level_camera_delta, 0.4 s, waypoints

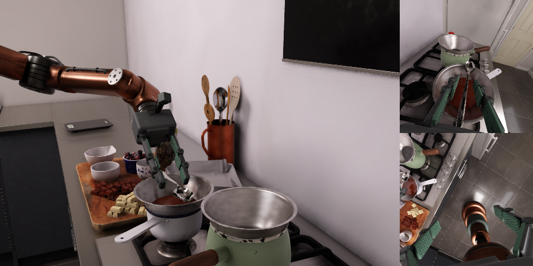R -361 75 526, 0 100 0, -39 0 -92, 138. L -68 318 798, 32 54 -78, -92 0 -38, 42. Camera 1388, -1 27 96, 100 2 0

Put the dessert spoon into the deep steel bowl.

R500500500 L503504494500499500500
